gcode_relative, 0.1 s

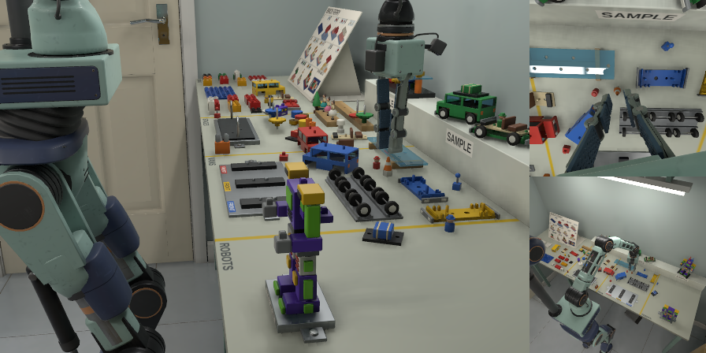R 601 -118 71, 0 -1 -100, 28 -96 1, 25. Base. Camera 229 -1120 349, 13 94 -32, 99 -14 -1

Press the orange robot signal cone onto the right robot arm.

G4 P0
